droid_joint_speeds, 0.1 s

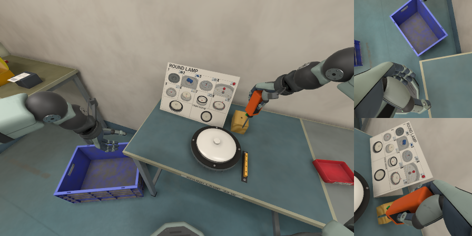R joints 142 62 56 97 64 -9 -64, 533 -349 1096, 3 0 -100, 98 17 3, 35, tips 14 13 104, 19 61 105, 2 62 105, -11 62 102. L joints 130 54 61 118 69 -18 80, 458 202 1001, 28 -71 -65, 10 -65 75, 56, tips 13 -5 104, 17 -74 105, 3 -74 105, -11 -74 102. Torso joints 722. Base. Camera 134 -6 1455, 68 -4 -73, -7 -100 0

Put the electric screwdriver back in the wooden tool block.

[-0.13, -0.30, -0.06, -0.29, 0.02, 0.25, 0.54, 0.75, 0.000, 0.000, 0.000, 0.000, 0.000, 0.000, 0.000, 0.000, 0.000, 0.000, 0.000, 0.000, 0.00, 0.00, 0.00, 0.01, 0.00, 0.00, 0.00, 0.31, 0.000, 0.000, 0.000, 0.000, 0.000, 0.000, 0.000, 0.000, 0.000, 0.000, 0.000, 0.000, 0.000, 0.000, 0.000, 0.00]
